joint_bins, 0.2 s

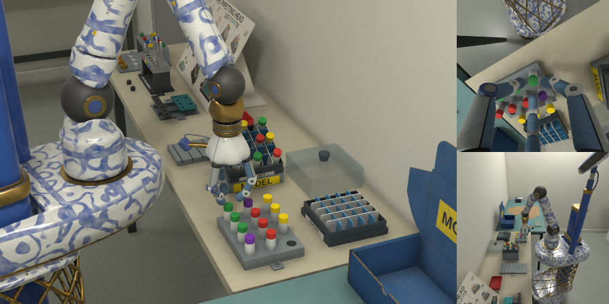R joints 9 18 -47 137 25 33 -91, 245 -242 92, 0 0 -100, 97 25 0, 29, tips 0 -23 146, 20 12 147, -19 11 147. Torso joints 525. Base. Camera -450 -1193 818, 52 71 -47, 80 -60 -2

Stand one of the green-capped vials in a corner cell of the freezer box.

133 132 133 129 134 125 123 53 128 128 128 128 128 128 128 128 128 128 128 128 128
